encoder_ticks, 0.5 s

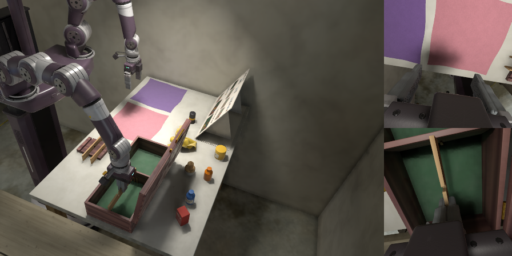R joints 10 70 0 75 1 34 -100, 548 -270 96, 0 1 -100, 100 0 0, 5. L joints 19 12 32 125 1 10 -20, 302 269 211, 1 0 -100, -1 -100 0, 94. Torso joints 826. Base. Camera 958 -878 1060, -19 73 -66, 93 34 11
2158,2848,2045,2906,2056,2437,909,5,2260,2183,2416,3474,2058,2162,1820,94,826,0,0,2048

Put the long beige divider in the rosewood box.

2158,2885,2048,2876,2057,2427,909,0,2260,2183,2416,3474,2058,2162,1820,94,826,0,0,2048
